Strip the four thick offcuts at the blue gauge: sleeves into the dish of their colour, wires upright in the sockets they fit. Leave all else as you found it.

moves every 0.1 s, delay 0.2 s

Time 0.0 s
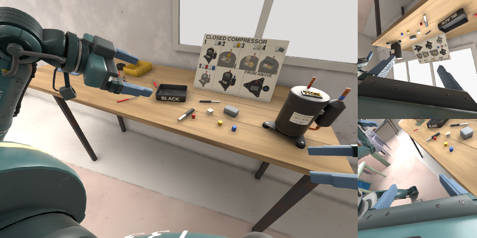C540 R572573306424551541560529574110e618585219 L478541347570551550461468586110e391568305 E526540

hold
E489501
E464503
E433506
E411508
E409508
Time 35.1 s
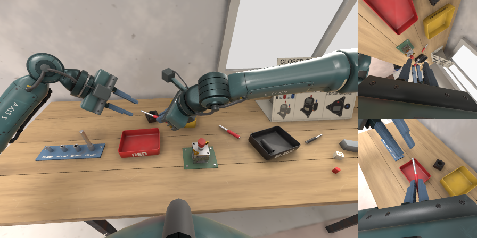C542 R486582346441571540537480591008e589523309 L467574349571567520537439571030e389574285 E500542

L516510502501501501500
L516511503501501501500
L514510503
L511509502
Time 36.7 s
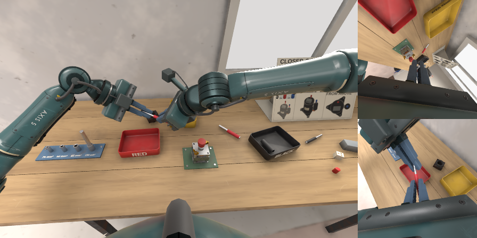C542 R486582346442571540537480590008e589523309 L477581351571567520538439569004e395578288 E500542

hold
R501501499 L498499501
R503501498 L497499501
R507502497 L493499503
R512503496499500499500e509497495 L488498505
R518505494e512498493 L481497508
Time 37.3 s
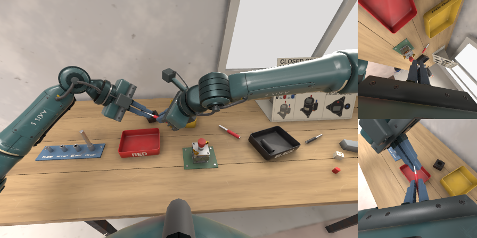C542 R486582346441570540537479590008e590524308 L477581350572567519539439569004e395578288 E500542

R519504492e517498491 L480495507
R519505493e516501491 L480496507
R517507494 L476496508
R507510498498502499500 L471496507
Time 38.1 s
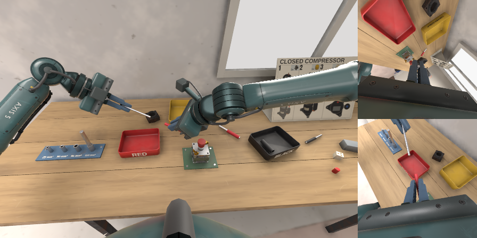C542 R491589344445574539542484589008e593527308 L456578356571567522538437568004e387574283 E500542

R453522517492510498500e443512520 L461499500511497505500
R452523517492510499500e442513515 L463498500514497508500
R452524517493510499500 L464498500516497510500
R454524516493510499500 L465499500516497511500
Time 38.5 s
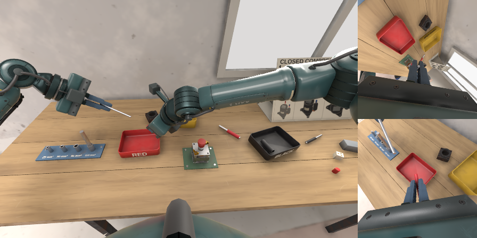C542 R472599351452579537553493584008e570532316 L439577356565568535541431559004e379571273 E500542

R458524515493509499500 L464500499515496512500
R467524512495507499500 L464500499513496513500
R476523509497506499500 L464500499512497514500
R486518506 L464500499511497515500e489481475
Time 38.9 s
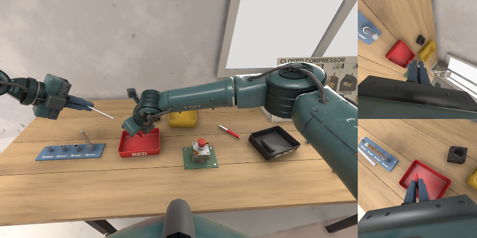C542 R455609357458584535563499577008e548541317 L425577356550568553550427546004e372565261 E500542

R494513503 L463500499510496516500
R499506501500500500500 L463500499509496517500
L462500498508496518500
L461499497506496518500
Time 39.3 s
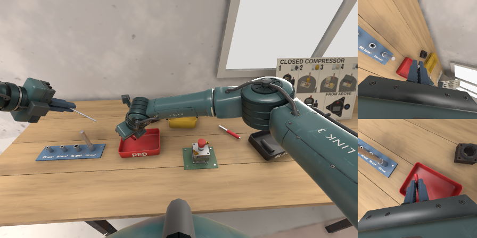C542 R451615358459584536566500575008e542545316 L407578356529569567566435538004e367555251 E500542

L462499497504497518500
L463499497503497519500
L463500497502497519500
L464503496500496519500
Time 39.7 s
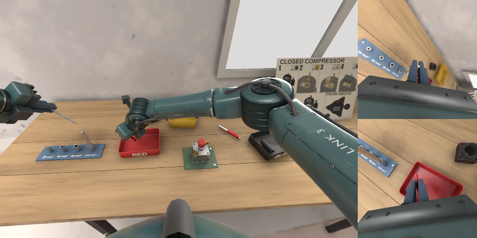C542 R451615358459584535566500575008e542545316 L394578355510569571578450537004e365533244 E500542

L465506496498496519500
L468513496497496519500
L471518497496497518500
L476524497495497517500
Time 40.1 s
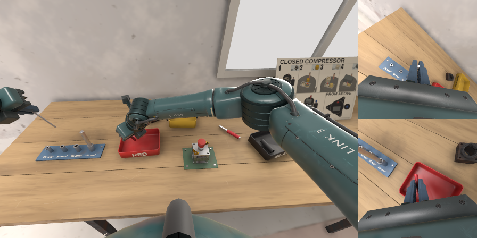C542 R451615358459584536566500575008e542545316 L379580353487570570587474542004e366527244 E500542

L479526497494497515500
Re499500500 L484527496495497511500e499559501
L488524497496497507500
R500500500 L495516500498499505500
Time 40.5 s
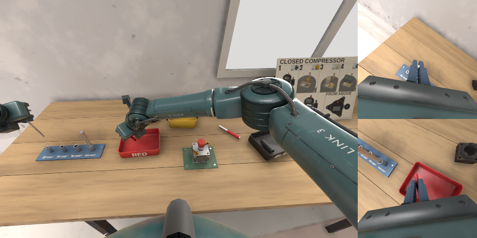C542 R452615358459584536566500575008e542545316 L370591352470571564588495546004e365545245 E500542

L499512499
hold
hold
L500500500
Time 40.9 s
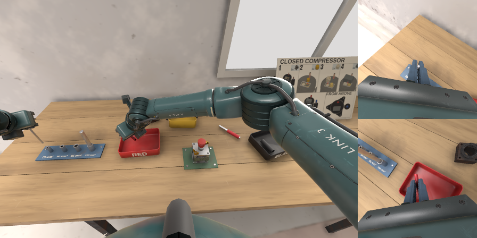C542 R451615358459584536566500575008e542545316 L369596352466570563588500547004e366552246 E500542

hold
R500501500
R499505501 L500502500
R498510503 L501504500501500500500
R498518504 L501506501
R498525504 L501507501501500501500
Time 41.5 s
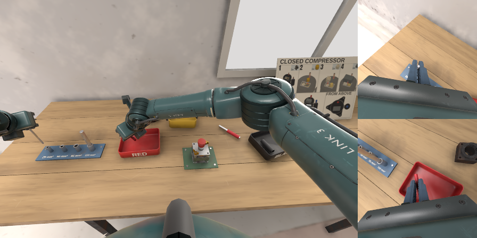C542 R451616359459584535566500575008e541547316 L369596352466570563588500547004e366552245 E500542

R498527503501500501500 L501509501501500501500
R498525502 L501511500
R500519501 L500511500501500500500
R500512500500500500513 L500510500
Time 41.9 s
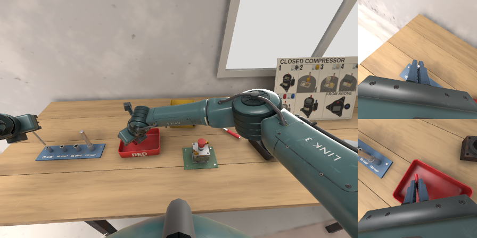C542 R450626360459584536566500575008e538554314 L369600352466569564588500547004e366555245 E500542

L500509500
L500507500
R500500500 L500506500
hold
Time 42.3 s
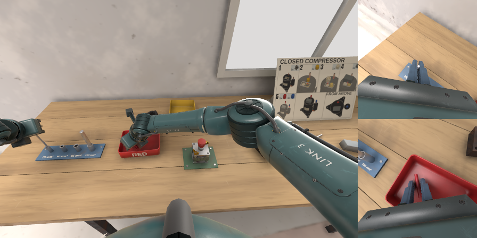C542 R450630360459584536566500576021e538556314 L369604352466568564588500547004e367557245 E500542

L501502500
hold
hold
hold
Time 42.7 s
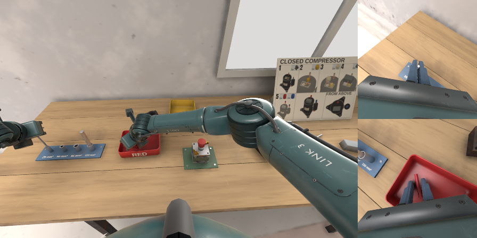C542 R450630360459584536566500576021e538556314 L369605352465568564588500547004e367558245 E500542

R500496500 L500502499
R500491500 L500504499
R501481500 L500507500
R503472500500501500515 L501510500
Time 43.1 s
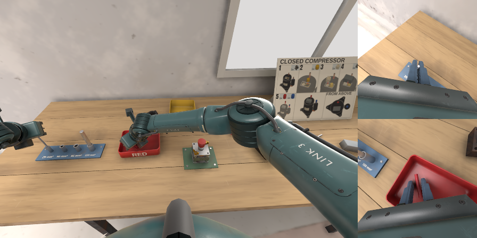C542 R450628360459584536566500576021e538555314 L369606352466568565588500547004e367558245 E500542

R510464500500504500500 L501509500
R518460501500507500500 L501506499500501500518
R528458502500510500500e527466506 Le500500499
R537461502500513500500e533467504
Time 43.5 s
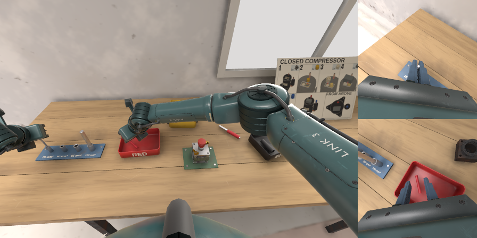C542 R454615360461583538570500572036e544545317 L369608352466568565588500547005e368560245 E500542

R544467502501516501500e535471502 L500500501
R549474502501517501500e538475499 L500499500
R553481502501517500500 L500496500
R556488502501517500500 L500492500500499500500
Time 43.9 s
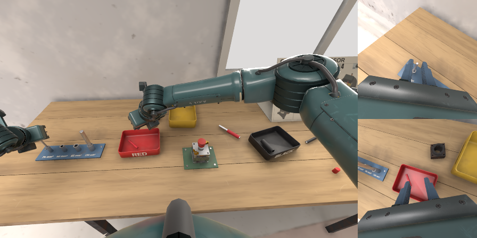C542 R471600361469583547583500555036e559533317 L369609352466568565588500547022e368561245 E500542

R558495502501518500500 L500483501
R560500502501518500500e540494491 L501474501500500500512
R560501502501517500500e539495489 L505469500502500497500
R559500502501517500500e539495487 L511469500503499494500
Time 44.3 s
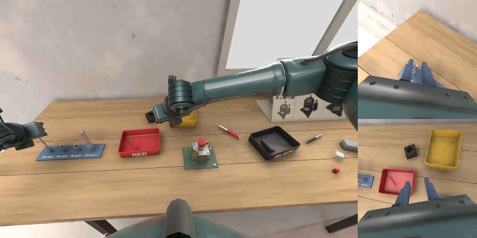C542 R499597362483581556595500530036e576528314 L370601352466568565588499547027e367556245 E500542

R560500502501518500500e536498486 L519475500504498491500
R560500502501518500500e535498484 L526481501506497487500
R560500501501518500500e535500482 L531489500507496484500e500500498
R559500501501517500500e533501481 L534493500507496482500
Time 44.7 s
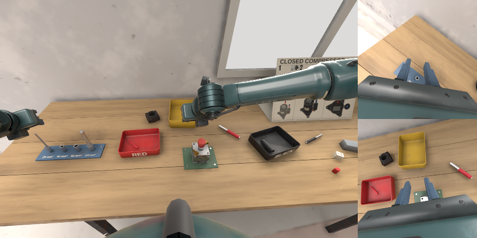C542 R521597362495580559600500508036e591527308 L377592352473568568586486549034e365548245 E500542

R559501501501517499500e531500480 L536495500506496481500
R560500501501517499500e529501479 L536494501505496481500
R560500501501518500500e528503478 L536495501503496481500
R560500501501518500500e525503478 L536495500502497480500
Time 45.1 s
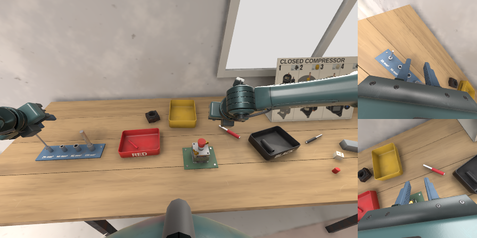C542 R546597362510579560599500484036e605528300 L392589352487568572576460552034e366554245 E500542

R559500500501517499500e524503477 L536495500502497480500
R559500500502517499500e522504477 L536495499501496480500
R560500500502518499500e519504478 L537495499500496480500
R560500500501518499500e518504478 L536495499499496481500
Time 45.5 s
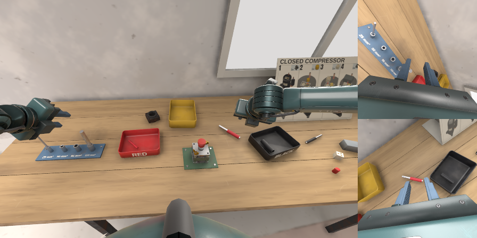C542 R571597362525578557591500459036e616529290 L407587352502568574558439554034e369564247 E500542

R560500499501517499500e516505479 L536495499497496481500
R559500499501517499500e513504482 L536494499496497481500
R558502499501517499500e510504485 L536495499496497481500
R558504500501517499500 L536495499495496481500
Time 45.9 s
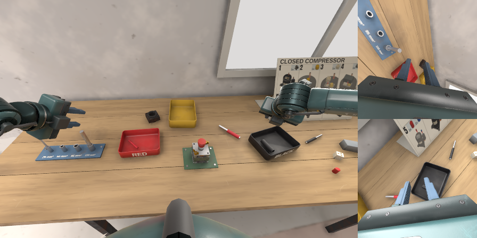C542 R596597362540577550578500438036e622531281 L422585351517568572536428559034e373573253 E500542

R557509499501517499500 L536495499493496481500
R555515499500518499500 L536494499493496481500
R551522499500517499500 L536495498492496482500
R545526499501516499500 L535495498491497483500
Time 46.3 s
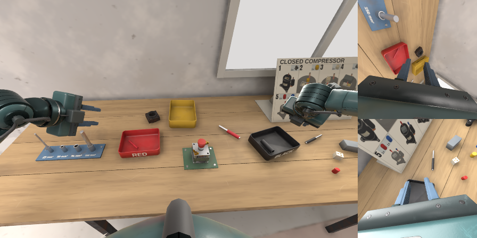C542 R620601361552576539560500420036e625534277 L437583351532567567512427567034e379580261 E500542

R537529498501513499500e496506507 L532495498491497485500
R528527499500509499500e495506509 L527496498492497487500
R516522500500506499500 L520497499494498491500
R507517500 L513498500496499494500
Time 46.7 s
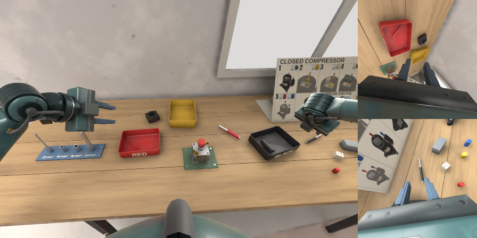C542 R636611361560575529544500410036e624537280 L450580349543567560494436576034e386585269 E500542

R502509500
L501500499499500499500
hold
hold
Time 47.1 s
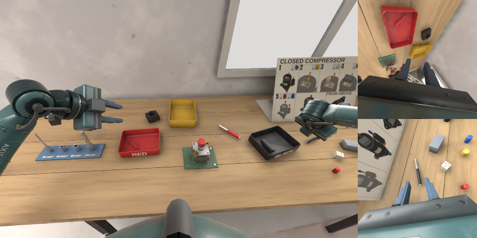C542 R638616361561574528542500409036e623539281 L453580349547567558489439579034e388586271 E500542

R503504501
R506508502
R510514504
R513518506
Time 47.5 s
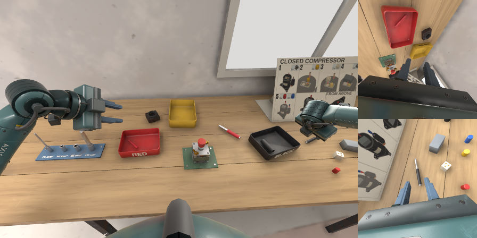C542 R639618361561574528542500409036e623540282 L453580349547567558490439579034e388586271 E500542

R516521506500501500500
R516521506
R513518505
R509514504
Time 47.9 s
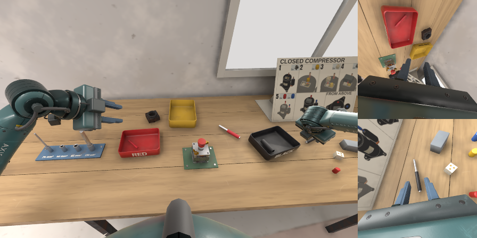C542 R645626363561574527541500409036e620544285 L453580349547567558490439579034e388586271 E500542

R505509503
R503505501
hold
hold
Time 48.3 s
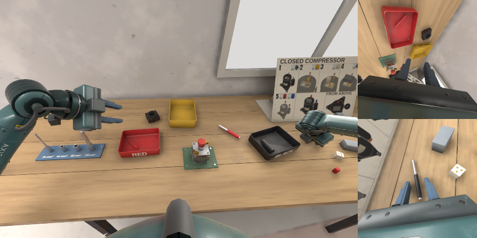C542 R648630364561574528541500409036e619547287 L453580349547567558490439579034e388586271 E500542

R500500500501500500464
hold
hold
hold
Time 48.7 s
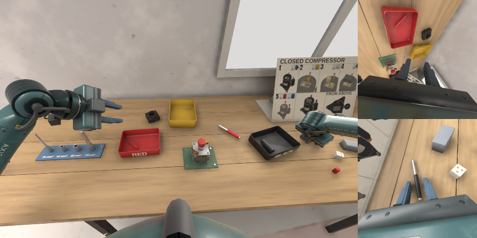C542 R648630364561574528541501409022e619547287 L453580349547567558490439579034e388586271 E500542

hold
hold
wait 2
R500496500
R500491500
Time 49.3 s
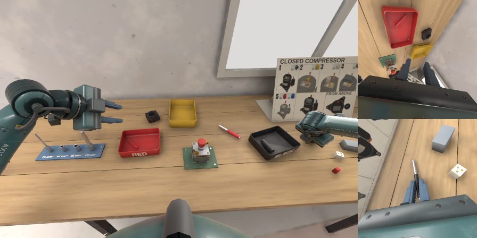C542 R648630364561574528541500409010e619547287 L453580349547567558490439579034e388586271 E500542

R497484500500498500500
R493479500500495500500
R487474500500491499500e510484487
R482472499499487498500e511484483
